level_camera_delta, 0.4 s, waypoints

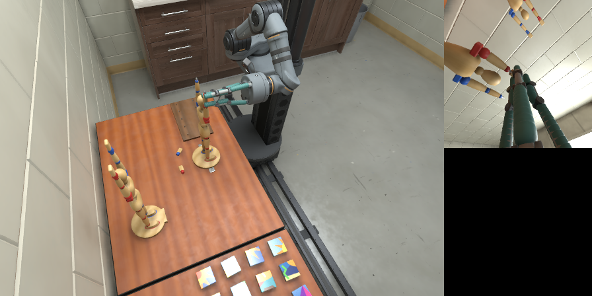R -45 540 612, -93 -7 -37, 38 -8 -92, 21. Base. Camera 920, 0 79 61, 100 0 0

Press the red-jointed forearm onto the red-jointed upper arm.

R500503500500500500479
